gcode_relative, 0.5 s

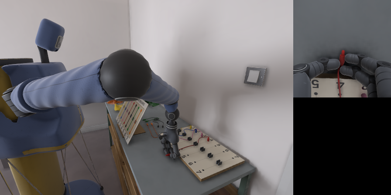R 744 -235 3, 0 0 -100, -23 97 0, 4, tips 0 -16 159, 15 15 160, -15 6 160. Base. Camera 519 -889 566, 13 95 -29, 99 -14 -1

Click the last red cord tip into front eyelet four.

G91 G1 X-0.3 Y0.0 Z16.3 A0.0 B0.0 C0.0 S0.3
M100 (thumb) 0.0 1.0 0.0
M100 (index) 0.0 -1.0 -0.7
M100 (middle) 0.0 -1.3 -0.3
